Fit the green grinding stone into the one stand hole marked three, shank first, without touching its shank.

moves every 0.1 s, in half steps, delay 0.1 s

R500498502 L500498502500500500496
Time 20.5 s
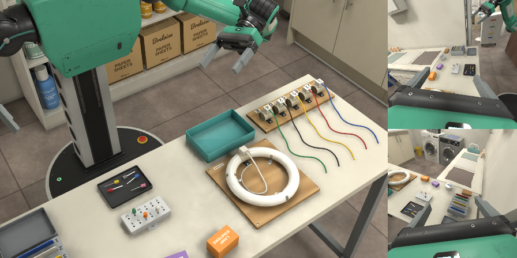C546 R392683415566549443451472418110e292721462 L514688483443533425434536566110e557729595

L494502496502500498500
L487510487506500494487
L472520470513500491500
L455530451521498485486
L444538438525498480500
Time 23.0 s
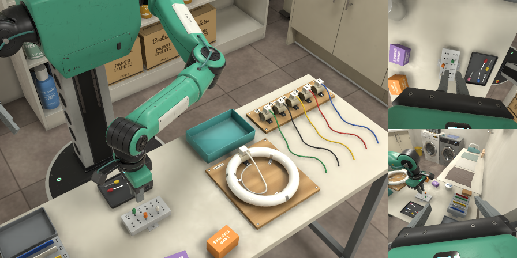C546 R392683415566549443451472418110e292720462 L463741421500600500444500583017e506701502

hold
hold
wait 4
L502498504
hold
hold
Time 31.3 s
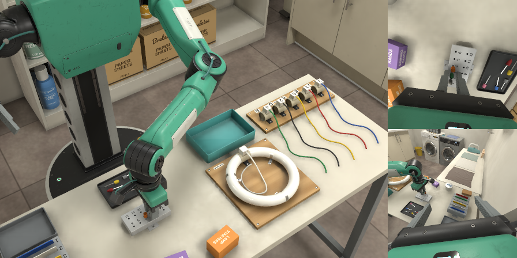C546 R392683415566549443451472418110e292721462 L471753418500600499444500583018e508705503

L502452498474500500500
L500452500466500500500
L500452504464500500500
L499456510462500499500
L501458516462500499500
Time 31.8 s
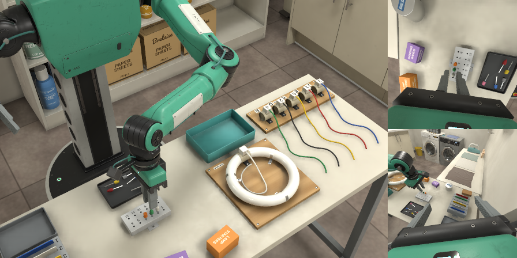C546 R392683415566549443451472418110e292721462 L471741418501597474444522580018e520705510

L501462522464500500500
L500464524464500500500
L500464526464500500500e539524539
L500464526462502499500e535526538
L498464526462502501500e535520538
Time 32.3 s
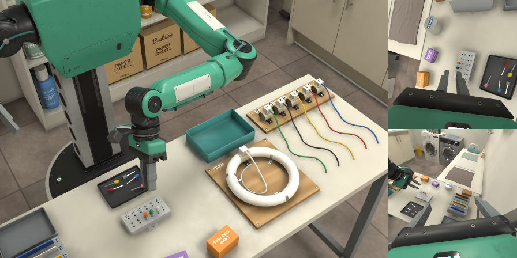C546 R392683415566549443451472418110e292721462 L471733422502584446444546569018e531708519

L498464526464500500500
L501470522472500500500
L501476518478500501500
hold
L500494506496500500500
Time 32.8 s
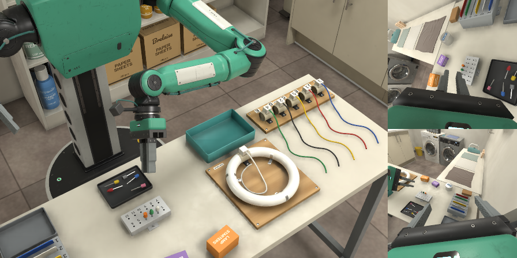C546 R392683415566549443451472418110e292721462 L471724428502565424445564553018e538712528

L500498502
hold
hold
hold
hold
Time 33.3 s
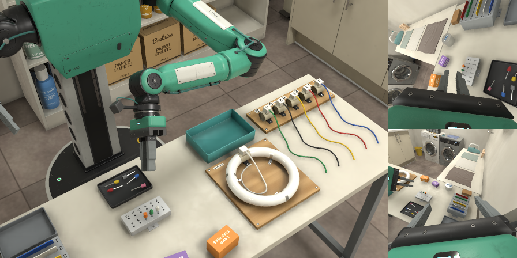C546 R392683415566549443451472418110e292721462 L471724428502564423445564553018e538712528

hold
hold
hold
hold
hold
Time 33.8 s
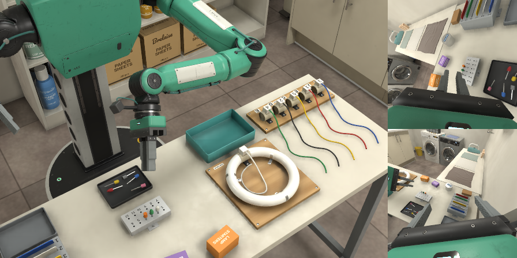C546 R392683415566549443451472418110e292721462 L471724428502564423445564553018e538712528

done
